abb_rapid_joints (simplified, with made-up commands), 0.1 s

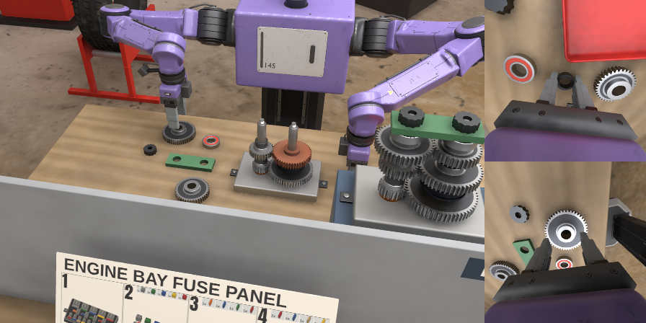R joints 124 87 68 139 -39 -120 4, 339 -293 863, 0 0 -100, -100 3 0, 56. L joints 125 50 52 115 -49 -86 -11, 453 201 814, 0 0 -100, 100 -3 0, 31. Torso joints 597. Base. Camera 1388 94 1662, -74 -14 -66, -18 98 -1
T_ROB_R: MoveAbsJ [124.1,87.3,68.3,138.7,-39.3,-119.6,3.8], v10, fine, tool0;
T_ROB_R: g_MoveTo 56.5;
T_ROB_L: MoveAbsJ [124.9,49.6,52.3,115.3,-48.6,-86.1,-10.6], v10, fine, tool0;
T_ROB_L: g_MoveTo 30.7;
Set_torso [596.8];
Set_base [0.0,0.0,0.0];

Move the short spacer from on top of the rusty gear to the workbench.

T_ROB_R: MoveAbsJ [124.1,87.3,68.2,138.7,-39.3,-119.6,3.8], v10, fine, tool0;
T_ROB_L: g_MoveTo 47.7;
